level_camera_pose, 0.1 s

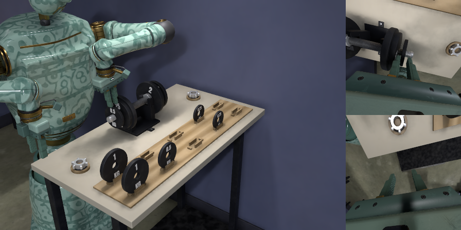R -438 674 1026, -1 100 0, 79 1 -61, 44. L -243 654 1323, 7 99 8, -62 11 -78, 18. Base. Camera 809, -1 48 88, 100 2 0
R391669506499600500579501439044 L439664581507599508438511422018 B500500500

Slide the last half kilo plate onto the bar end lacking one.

R391669507 L444660576507600506427509432018
